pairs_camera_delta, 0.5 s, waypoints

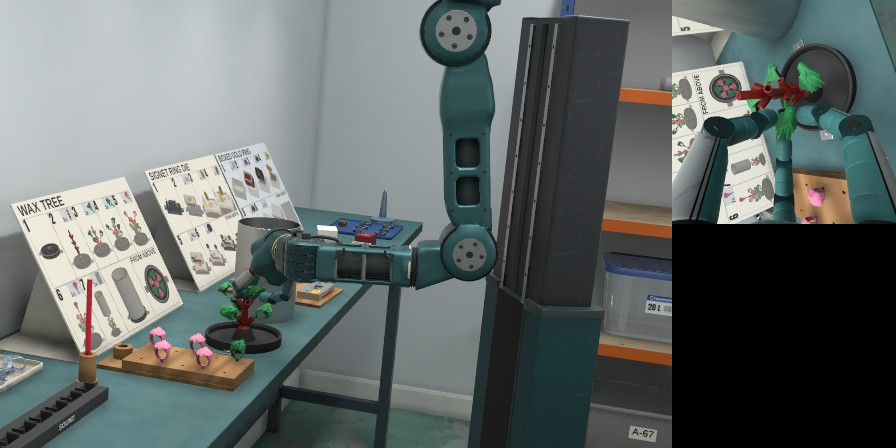R -152 119 1722, -42 52 74, 5 83 -55, 27, tips 0 -17 152, 20 12 152, -22 13 153. Base. Camera 570, 8 -98 -19

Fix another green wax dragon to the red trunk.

position x=-3 y=+9 z=+11 rotation rx=+1.6 ry=+0.1 rz=+1.3 grip=-15 thumb thumb_x=+0 thumb_y=+2 thumb_z=-1 index index_x=-3 index_y=-2 index_z=-1 middle middle_x=+2 middle_y=-1 middle_z=+0 | base forward=+0 left=+0 turn_left=+0.0
